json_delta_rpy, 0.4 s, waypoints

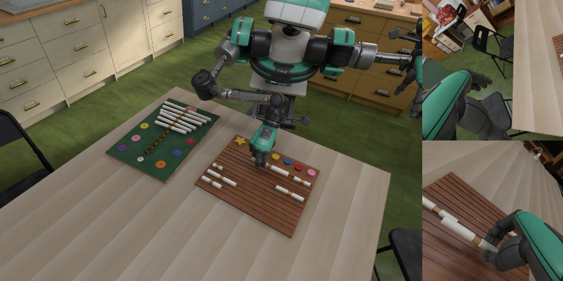R 592 -15 74, 2 1 -100, 96 -28 2, 10, tips 15 33 124, 23 59 125, 7 58 126, -10 42 57, -22 41 52. L 454 366 318, 0 0 -100, -98 -18 0, 96, tips 15 12 123, 21 -106 124, 4 -106 125, -13 -107 122, -28 -104 102. Base. Camera 1214 -52 760, -69 -17 -70, -26 97 2

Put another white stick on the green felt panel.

{"right": {"position": {"x": -23.3, "y": -97.1, "z": 10.4}, "rotation": {"roll": 0.9, "pitch": 4.2, "yaw": 1.0}, "grip": 0.00, "thumb": {"thumb_x": 1.9, "thumb_y": 14.0, "thumb_z": -4.4}, "index": {"index_x": -0.6, "index_y": -7.2, "index_z": -2.9}, "middle": {"middle_x": -1.1, "middle_y": -7.5, "middle_z": -3.7}, "ring": {"ring_x": -0.1, "ring_y": 0.3, "ring_z": -0.5}, "little": {"little_x": 0.3, "little_y": 0.2, "little_z": -0.5}}, "left": {"position": {"x": -0.2, "y": 0.0, "z": 0.3}}}
